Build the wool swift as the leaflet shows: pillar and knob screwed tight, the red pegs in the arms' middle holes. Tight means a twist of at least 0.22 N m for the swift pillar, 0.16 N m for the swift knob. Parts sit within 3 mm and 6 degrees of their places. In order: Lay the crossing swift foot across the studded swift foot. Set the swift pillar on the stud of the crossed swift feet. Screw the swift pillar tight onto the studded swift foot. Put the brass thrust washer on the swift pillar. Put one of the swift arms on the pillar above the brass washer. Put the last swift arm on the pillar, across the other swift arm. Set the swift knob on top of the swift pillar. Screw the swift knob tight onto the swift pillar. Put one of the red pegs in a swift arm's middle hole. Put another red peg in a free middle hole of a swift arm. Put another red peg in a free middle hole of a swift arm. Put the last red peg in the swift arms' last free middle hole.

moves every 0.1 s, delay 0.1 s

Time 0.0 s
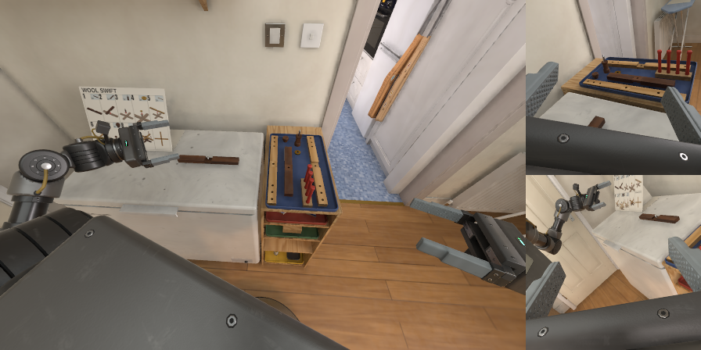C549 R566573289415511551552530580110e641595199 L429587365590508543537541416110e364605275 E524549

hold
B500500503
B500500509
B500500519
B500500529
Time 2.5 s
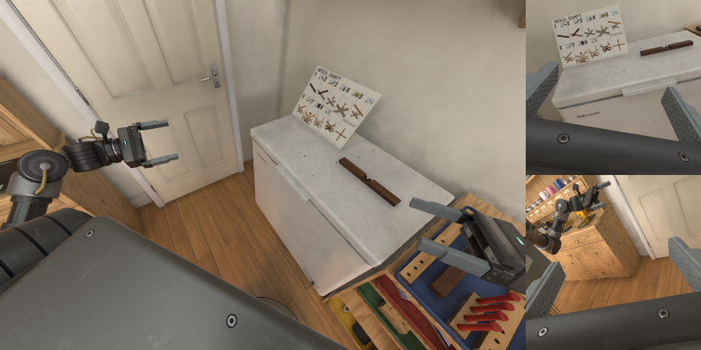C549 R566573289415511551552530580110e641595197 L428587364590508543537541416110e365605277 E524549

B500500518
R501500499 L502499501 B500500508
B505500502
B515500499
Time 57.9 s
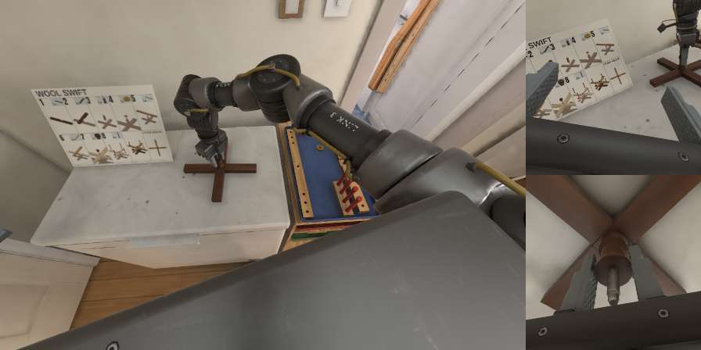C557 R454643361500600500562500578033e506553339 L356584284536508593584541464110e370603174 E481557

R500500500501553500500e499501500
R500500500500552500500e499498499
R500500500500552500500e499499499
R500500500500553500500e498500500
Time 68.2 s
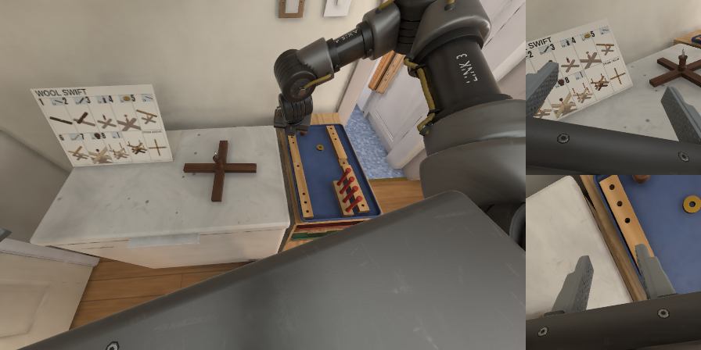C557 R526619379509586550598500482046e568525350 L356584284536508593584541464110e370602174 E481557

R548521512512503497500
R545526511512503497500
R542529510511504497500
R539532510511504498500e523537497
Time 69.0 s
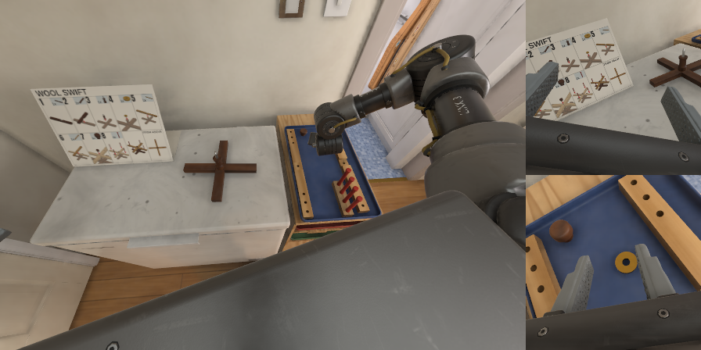C557 R561641388521566572596500472046e591551347 L356584284536508593584541464110e370602174 E481557

R502504501501500500500
R499500500
hold
R500502500
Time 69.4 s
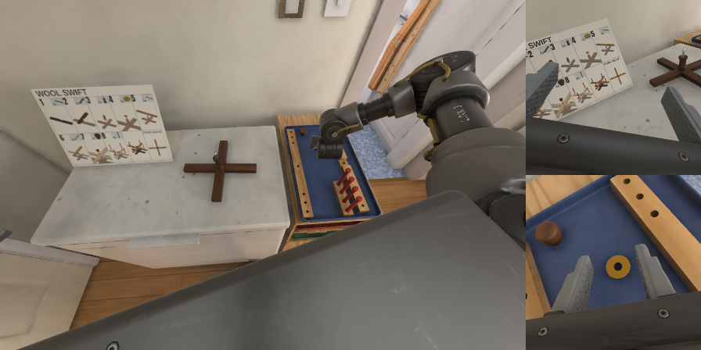C557 R563644389522564573596500472046e595555346 L356584284536508593584541464110e370602174 E481557

R501511503e504509497
R501520506500499500500e508515494
R502522507e509517493
R502518505e508514494
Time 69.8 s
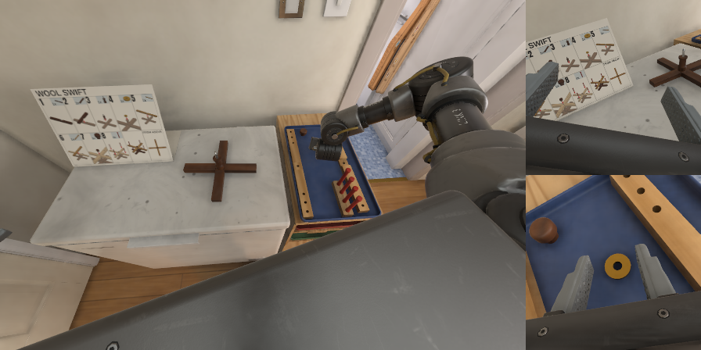C557 R563649391521565573596500472046e596558345 L356584284536508593584541464110e370602174 E481557

R501510503e506508496
hold
R499500500
R499500499
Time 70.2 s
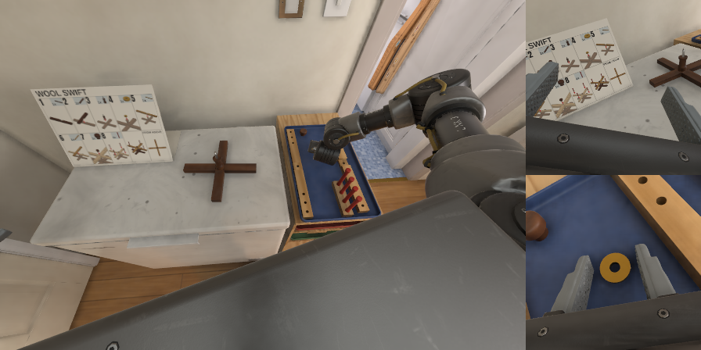C557 R564654392521564574596500473046e598562343 L356584284536508593584541464110e370602174 E481557

R500500500500500500460
R500500500500500500460
R500500500500500500460
R500500499500500500468
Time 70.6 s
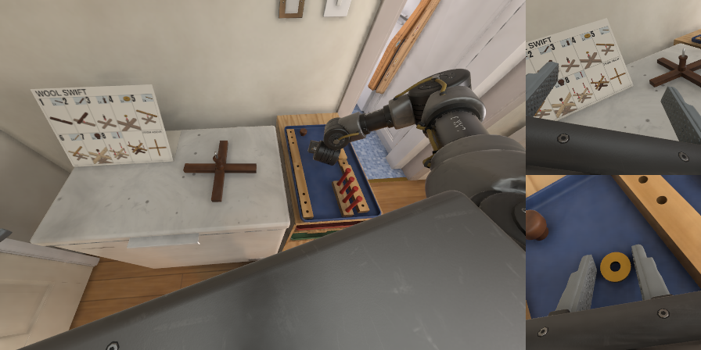C557 R564654392521564574596500473032e598562343 L356584284536508593584541464110e370602174 E481557

hold
R500500500
hold
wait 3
R498486499
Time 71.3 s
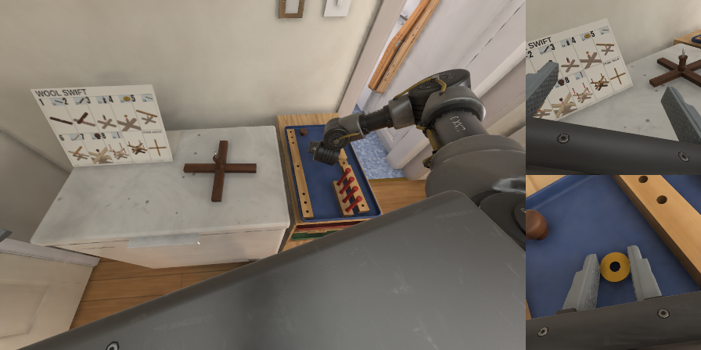C557 R564654392521564574596500473031e598562343 L356584284536508593584541464110e370602174 E481557

R493474498500498500500
R476474494500493500500
R457480490501489500500
R446485488500486500500e470497512
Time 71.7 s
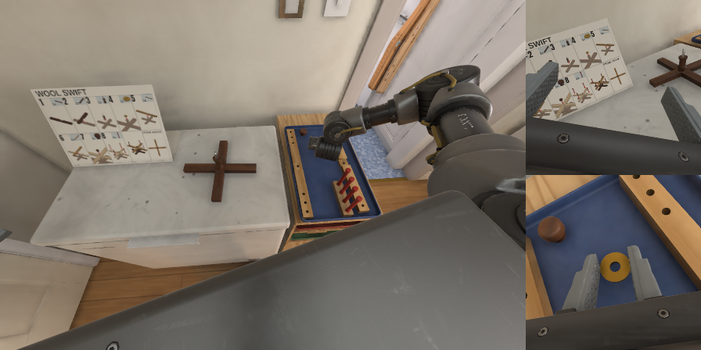C557 R559646391517565574597500477031e599560344 L356584284536508593584541464110e370602174 E481557

R445488488500486499500e467498515
R445487487500486500500e466498511
R445487486500485500500e467497509
R445487486500485500500e467495509
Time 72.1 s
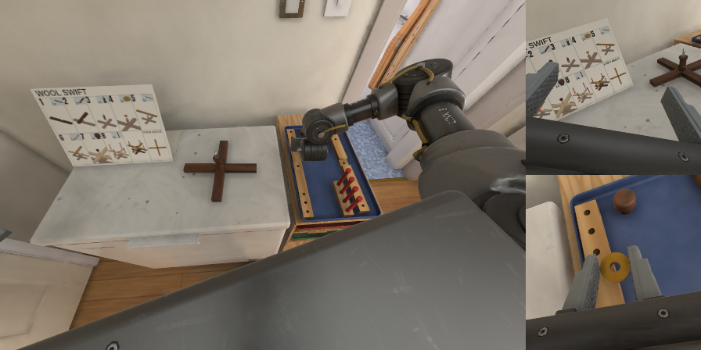C557 R536640385502564577600500498031e586559349 L356584284536508593584541464110e370602174 E481557

R445487485500485500500e468495508
R445487485500485500500e469494506
R445487485500485500500e470493505
R444487485500485501500e472492504
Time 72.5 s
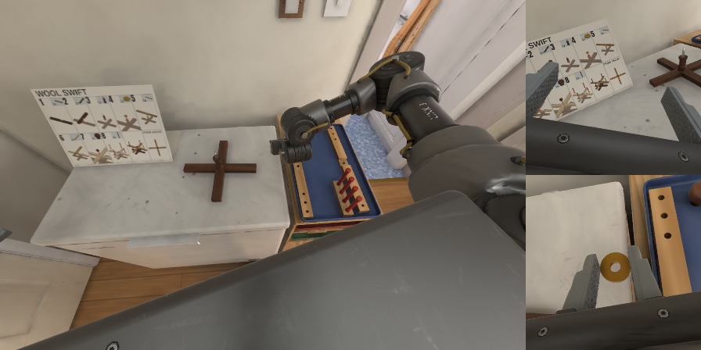C557 R512634379485564575598500520031e572557352 L356584284536508593584541464110e370602174 E481557

R445487485500485501500
R445487485500485500500
R445486485500485500500
R445487484500485501500
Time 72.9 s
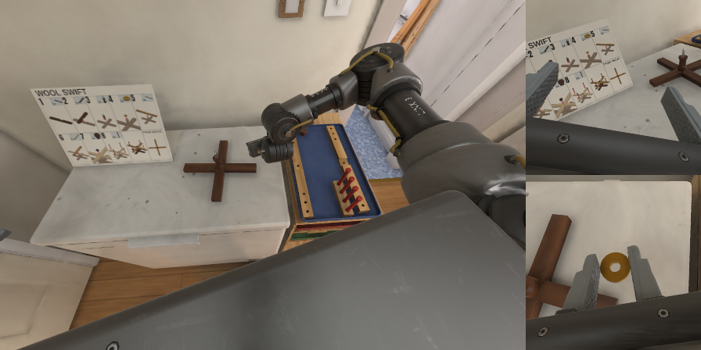C557 R488629373469564570591500541031e559554354 L356584284536508593584541464110e370602174 E481557

R446487484500485501500e476491499
R447487484500485500500
R449489485500486500500
R460498488500489501500
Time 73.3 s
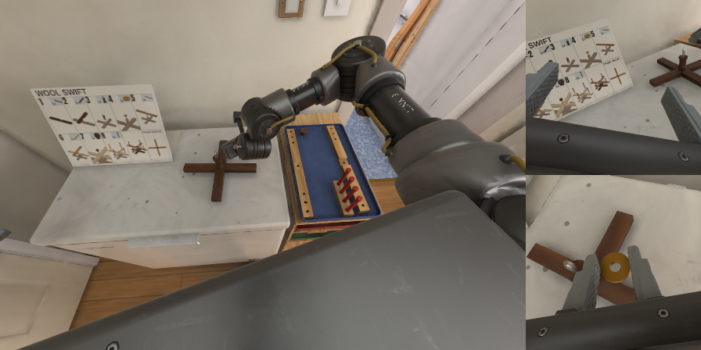C557 R464623366454564561580499560031e547550353 L356584284536508593584541464110e370602174 E481557

R474506492500493501500
R488507496500496500500
hold
hold
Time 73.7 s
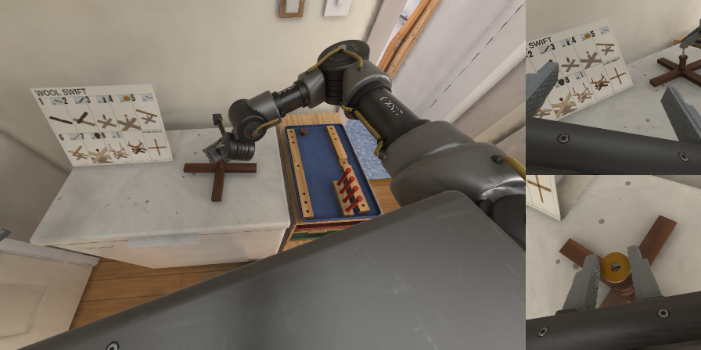C557 R452624363447564556572499569031e542552352 L356584284536508593584541464110e370602174 E481557

hold
hold
hold
R501501501499500500500
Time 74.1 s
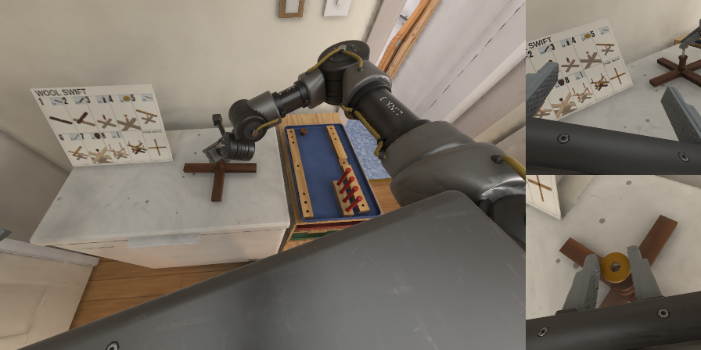C557 R452624363447564556572500569031e542552352 L356584284536508593584541464110e370602174 E481557

R501503500
R501504500
R501505500
R501505500
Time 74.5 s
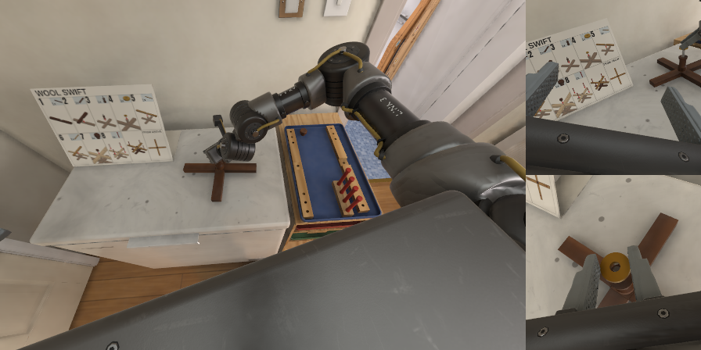C557 R452625363447565555572500569031e542553352 L356584284536508593584541464110e370602174 E481557

R500505500
R500504500
R500503500
R500504500
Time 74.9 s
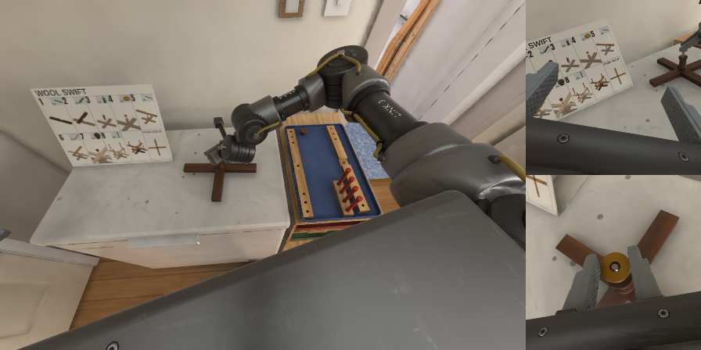C557 R452627363447565555572500569031e542555352 L356584284536508593584541464110e370602174 E481557

R500505500
R500505500
R500505500
R500506500
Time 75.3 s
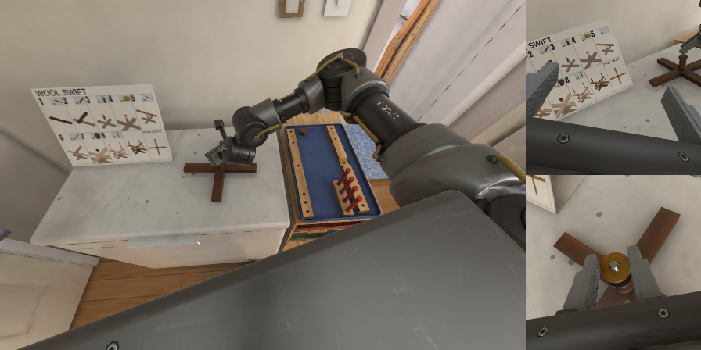C557 R452630363447565555572500569031e542556352 L356584284536508593584541464110e370602174 E481557

R500506500
R500505500
R500505500
R500505500
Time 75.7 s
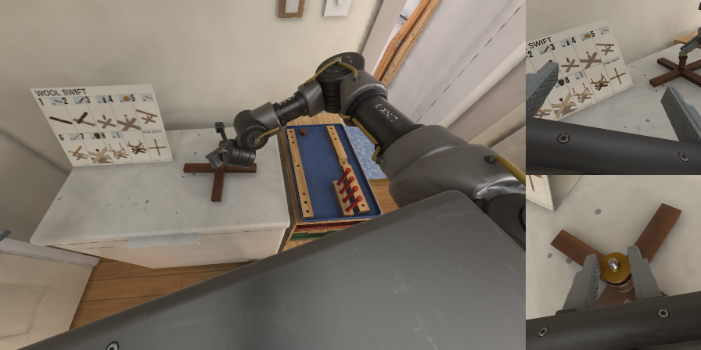C557 R452632363447565555572500569031e542558352 L356584284536508593584541464110e370602174 E481557

R500505500
R500505500
R500504500
R500502500
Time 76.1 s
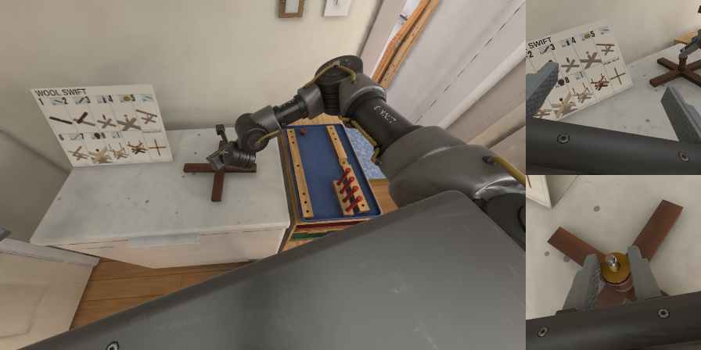C557 R452634363447565555572500569031e542559352 L356584284536508593584541464110e370602174 E481557

R500500500
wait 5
R500500500500500500514
R500500500500500500510
hold
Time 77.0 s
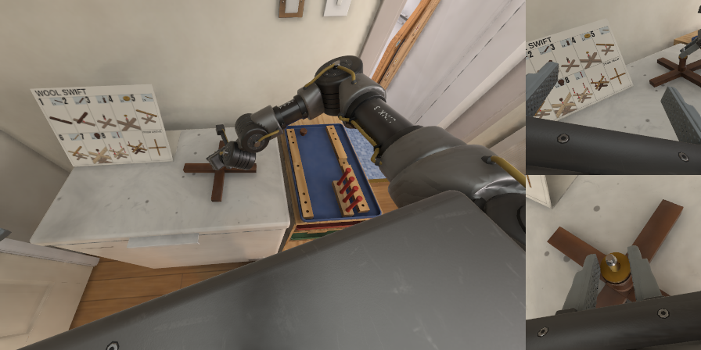C557 R452634363447564555572500569036e542559352 L356584284536508593584541464110e370602174 E481557

hold
hold
hold
R502487499500500500507
R506475497
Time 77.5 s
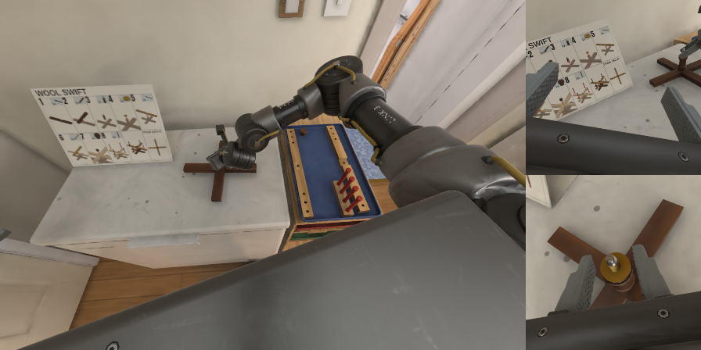C557 R452634363447565555572500569041e542559352 L356584284536508593584541464110e370602174 E481557

R519475498499503500500
R533482501499505500500
R545493504499507499500
R552502506499508499500e531493501
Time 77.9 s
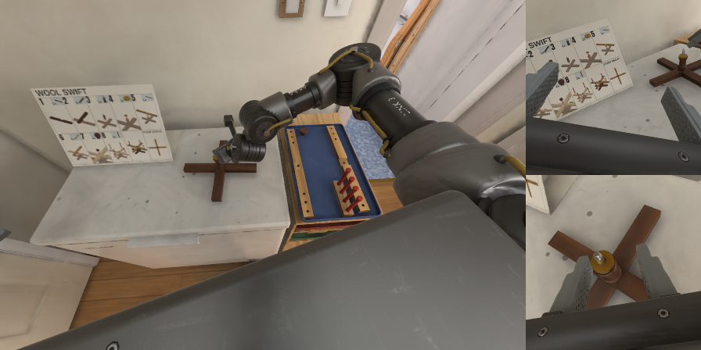C557 R462624362450565557575501566048e548554353 L356584284536508593584541464110e370602174 E481557

R555507507499508499500
R556507507499509499500
R555507506498509498500
R555508506498508498500
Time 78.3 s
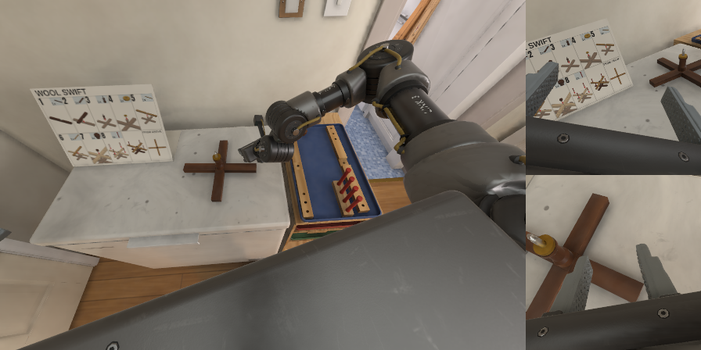C557 R485626365458567561583501556048e564552354 L356584284536508593584541464110e370602174 E481557

R556508506499508499500e547500492
R556507506499509499500e547501490
R555506506498509499500e551504485
R554506506498509499500e554506481
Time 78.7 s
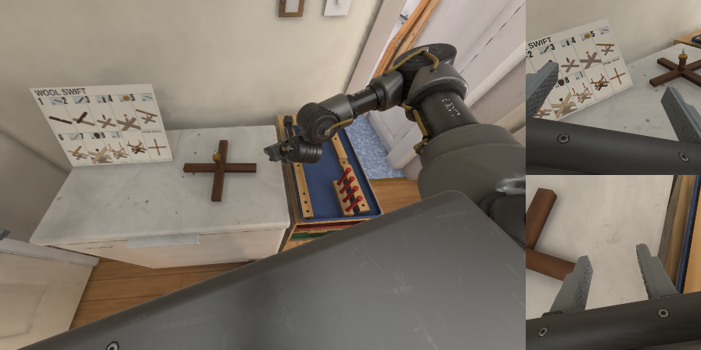C557 R509629367467569565589501545048e583553350 L356584284536508593584541464110e370603174 E481557

R555507505499508499500e555505475
R555507506499508499500e556506471
R555507505498508499500e553507466
R555506505498508500500e550503462
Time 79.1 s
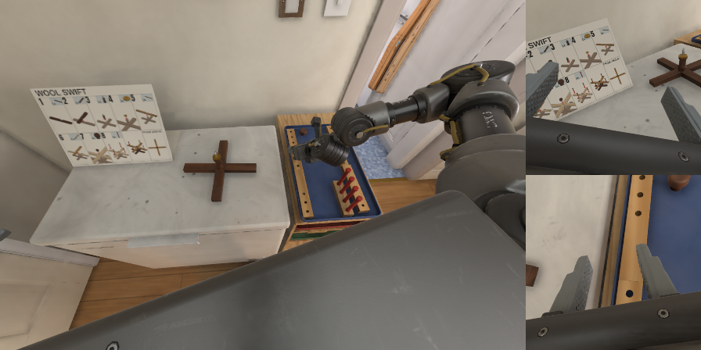C557 R533633370476571566594500534048e607555340 L356584284536508593584541464110e370602174 E481557

R555506505499508500500
R555506505499509500500
R554506505499509500500
R554507505498508499500
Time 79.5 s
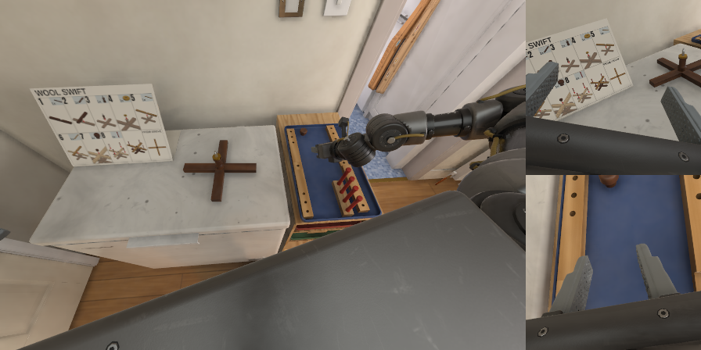C557 R557635372485572567598501521048e627556323 L356583284536508593584541464110e370602174 E481557

R554507506498508499500
R550508506499508500500
R539511505499506500500
R525513504499504500500
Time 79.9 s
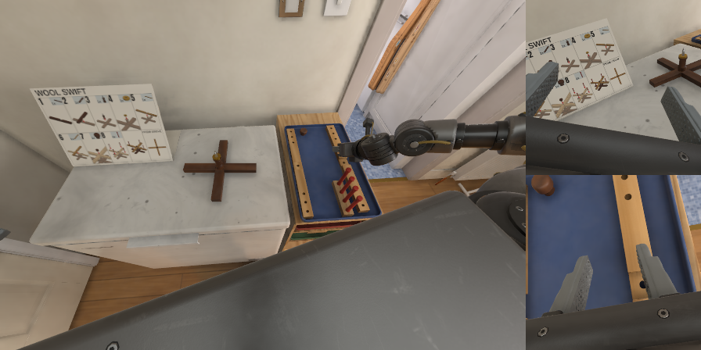C557 R579638374493574567600500510048e638555309 L356584284536508593584541464110e370602174 E481557

R512509503500502500500
hold
R500500500
hold
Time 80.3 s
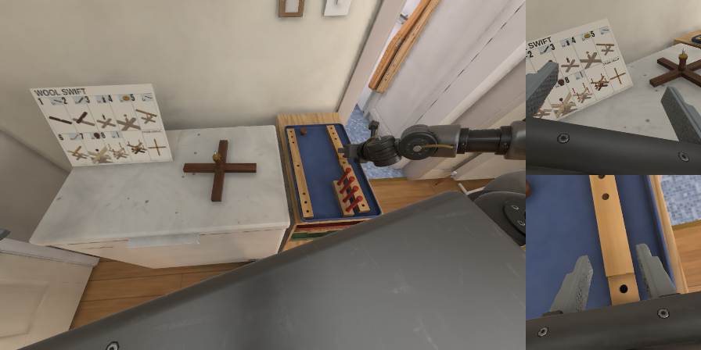C557 R583641375495574567600500508048e640555306 L356584284536508593584541464110e370602174 E481557

R500501500
R500509502
R500517505e492504511
R500520506
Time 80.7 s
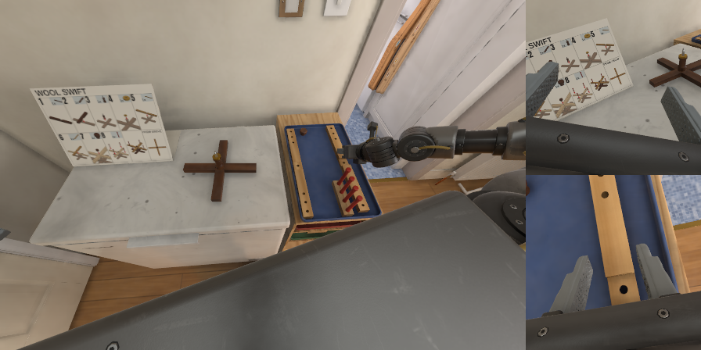C557 R583644376495574567600501507048e639556307 L356584284536508593584541464110e370602174 E481557

R499518506
R500517503
R500513502
R500508501
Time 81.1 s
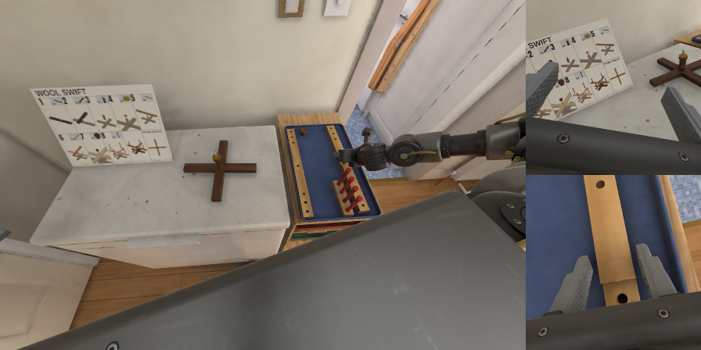C557 R583652378495574567600500508048e636559311 L356584284536508593584541464110e370602174 E481557

hold
hold
hold
R500499499500500499460
R500499500500500499460
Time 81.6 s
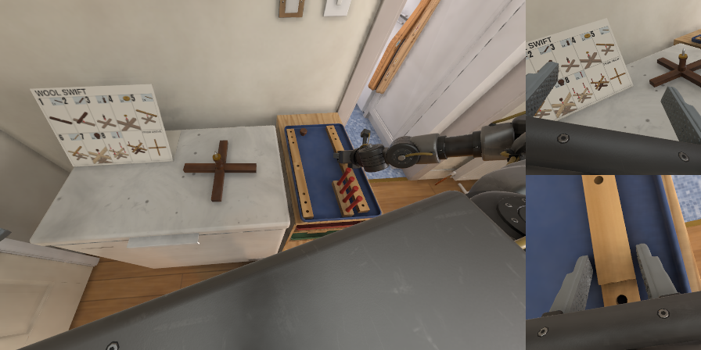C557 R583653378495574567600500508048e635560312 L356584284536508593584541464110e370602174 E481557

R500500500500500500460
R500500500500500500463
hold
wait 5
R501487500
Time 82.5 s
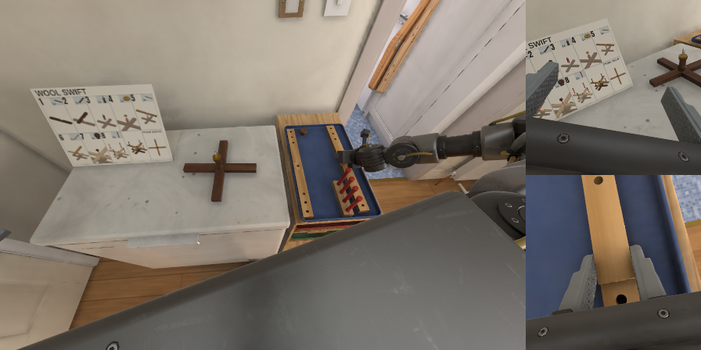C557 R583653378495574567600500508036e635560312 L356584284536508593584541464110e370602174 E481557

R501472500
R500459501
R499452500
R495447499500499500500
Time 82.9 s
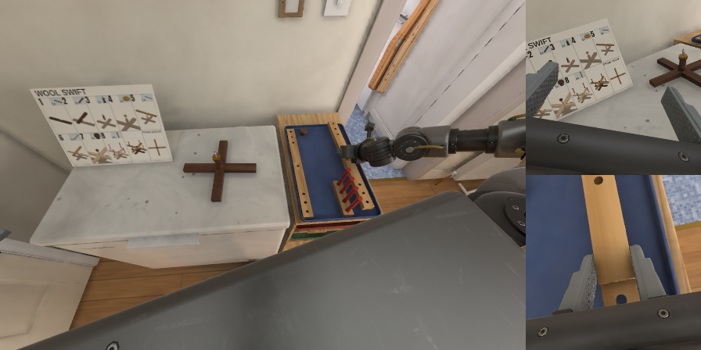C557 R583643378495574567600500508036e638556308 L356584284536508593584541464110e370602174 E481557

R488449499500496500500
R471460499500491500500
R455474497500487500500
R445487496500484500500e482493529
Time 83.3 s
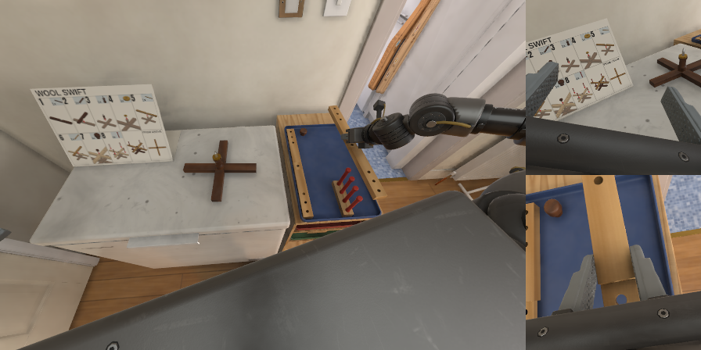C557 R577623377490574566599500514036e640551306 L356584284536508593584541464110e370602174 E481557

R442496495500483500500e478496531
R441499494500483500500e475498533
R442500493499483500500
R442499493500482500500
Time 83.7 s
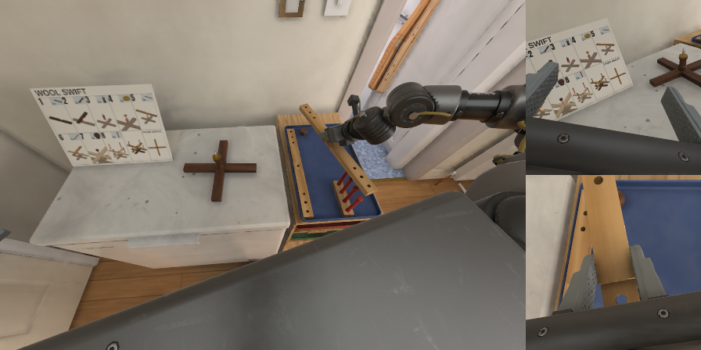C557 R553620375475574562593500538036e631549319 L356584284536508593584541464110e370602174 E481557

R442499493500482500500
R443499493500483501500
R442499493500483501500e466501527
R443499493500483500500e463499527
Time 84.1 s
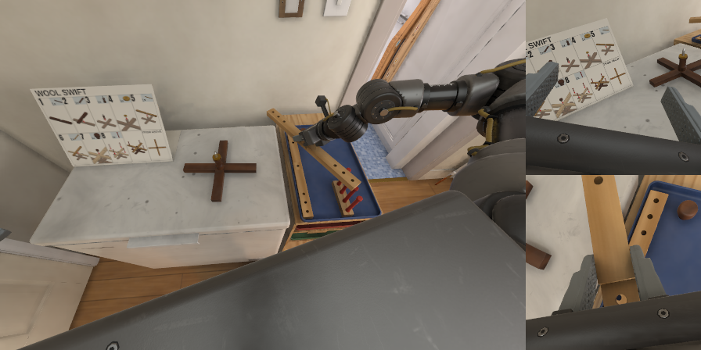C557 R528620372460574553580500561036e617550332 L356584284536508593584541464110e370602174 E481557

R444499492500483500500e461500523
R443499492500482500500e461501522
R444499492500483500500e460503520
R444498492500483500500e458502518
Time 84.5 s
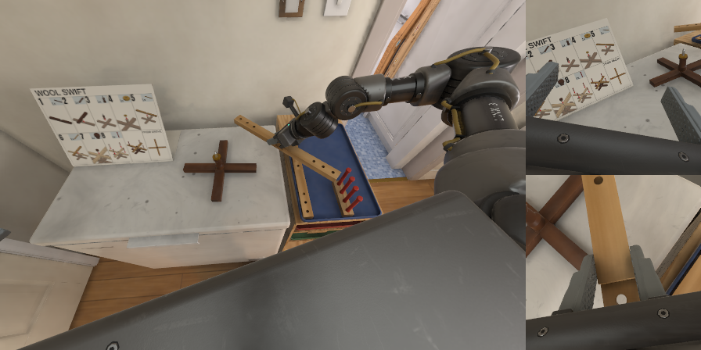C557 R503620369447574541561500579036e601550343 L356584284536508593584541464110e370602174 E481557

R445499492500483500500e458502516
R444499492500483501500e455500513
R445500492500483500500
R445499492500483500500
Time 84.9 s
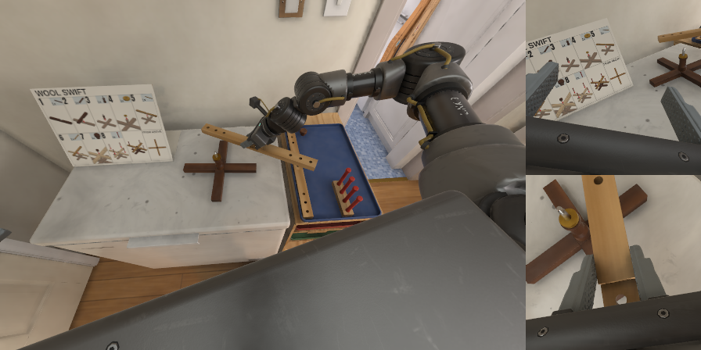C557 R479620366438574526539500592036e582551351 L356584284536508593584541464110e370602174 E481557

R445499492500483500500
R446499493500484500500
R449501493500485500500
R461507494500488501500
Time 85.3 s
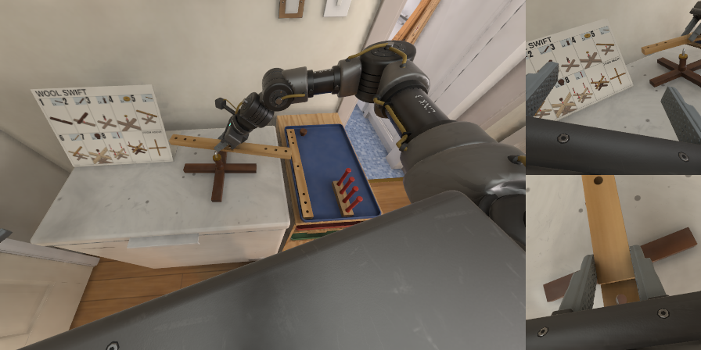C557 R455621363434575509514500599036e561552354 L356584284536508593584541464110e370602174 E481557

R476511496500492501500
R490508499
R499503500
hold
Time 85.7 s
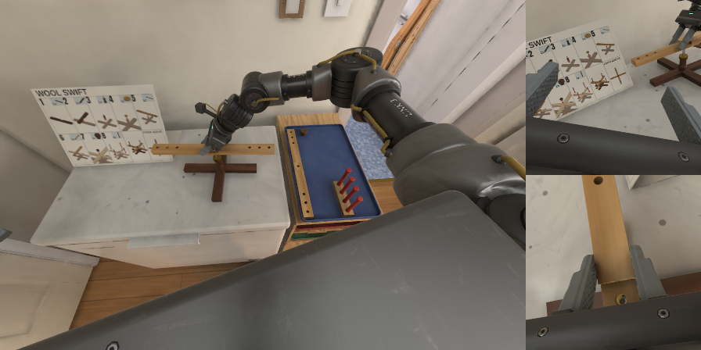C557 R443624361433574500500500600036e549555353 L356584284536508593584541464110e370602174 E481557

hold
hold
R500500500500500499500
R501502500
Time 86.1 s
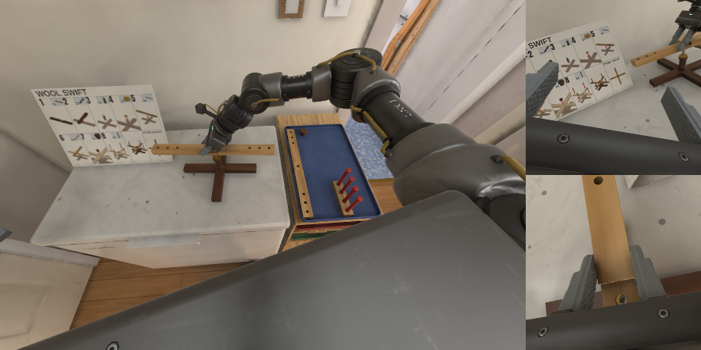C557 R443624361433574500501500600036e549555353 L356584284536508593584541464110e370602174 E481557

R501503500
R501504500
R501504500
R501504500
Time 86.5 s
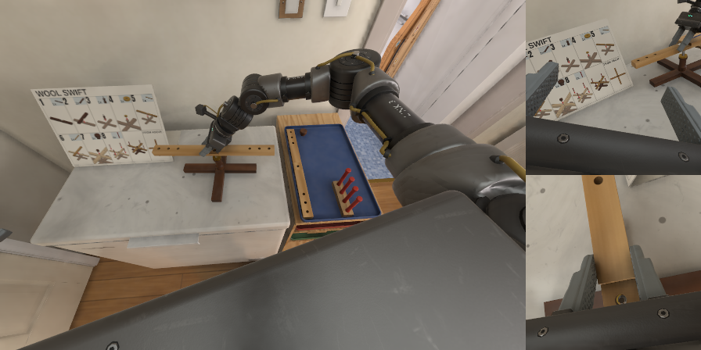C557 R443626361433574500501500600036e549556353 L356584284536508593584541464110e370602174 E481557

R501503500
R500503500
R500504500
R501505500
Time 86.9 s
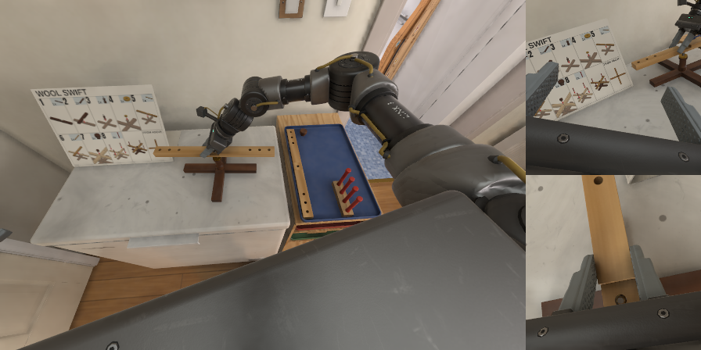C557 R443628361433574500501500600036e548557353 L356584284536508593584541464110e370602174 E481557

R501505500
R501505500
R500505500
R500504500
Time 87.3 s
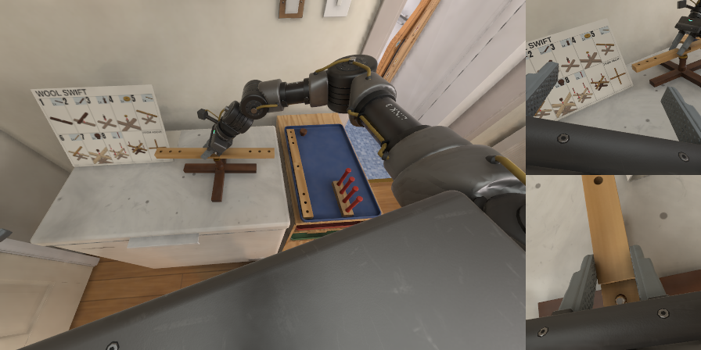C557 R443630361433574500501500600036e548559353 L356584284536508593584541464110e370602174 E481557

R500504500
R501504500
R501503500
R500502500
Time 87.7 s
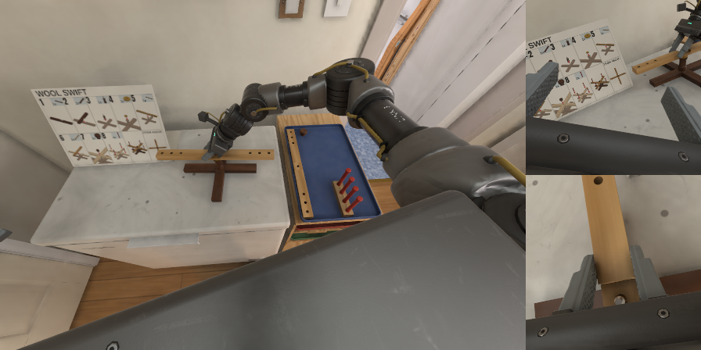C557 R443632361433574500501500600036e548560353 L356584284536508593584541464110e370602174 E481557

hold
hold
hold
R500501500500500500515
R500501500500500500509
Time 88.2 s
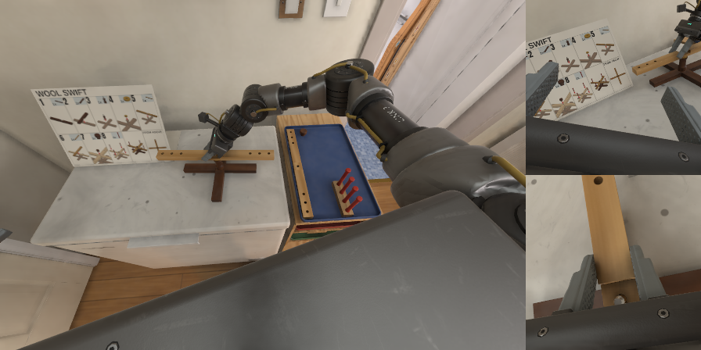C557 R443633361433575501501500600036e548560353 L356584284536508593584541464110e370602174 E481557

hold
hold
hold
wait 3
R505487500
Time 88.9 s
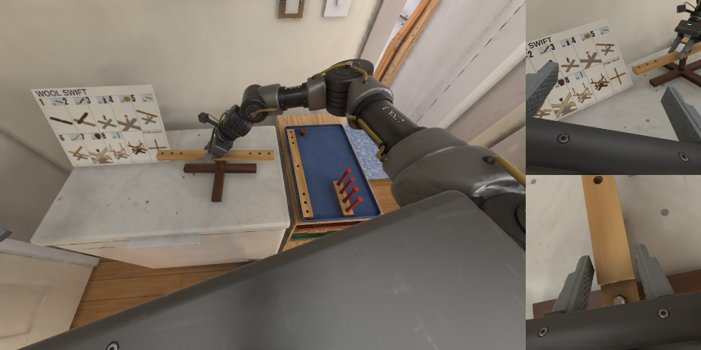C557 R443633361433575501501500600045e548561353 L356584284536508593584541464110e370602174 E481557

R511474500500502500500
R523472502500509500500e525479504
R534480503500515500500
R540485505500518501500
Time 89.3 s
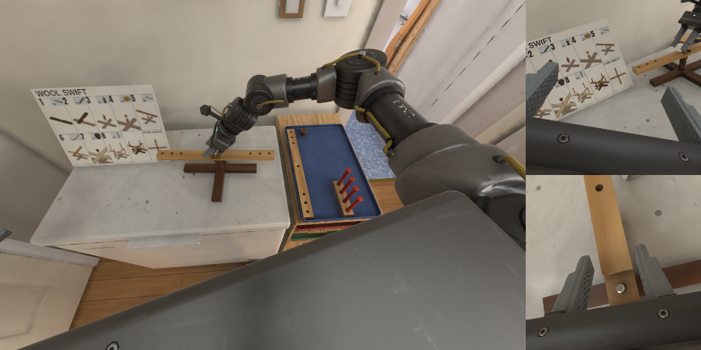C557 R448624362434575504507500600045e554554354 L356584284536508593584541464110e370602174 E481557

R542489506500519501500
R543493505500519501500
R543495505500519501500
R543496505500519501500
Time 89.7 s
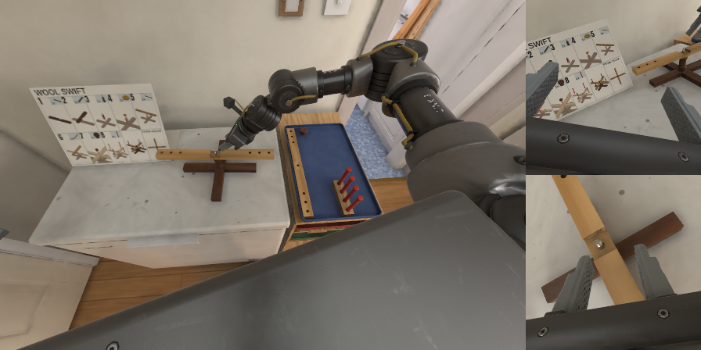C557 R466618364436574523534500594045e570551353 L356583284536508593584541464110e369602174 E481557

R544498505501519501500e529494494
R544499505501519501500
R545500505500520500500
R544502505500520500500
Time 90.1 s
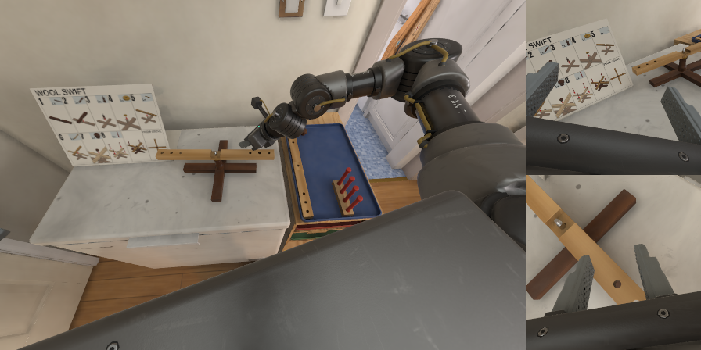C557 R485618366444572541559500581045e584550350 L356584284536508593584541464110e370602174 E481557

R543505505501519500500
R541509504501519500500
R540512504500519500500
R539516504500520500500e498499500
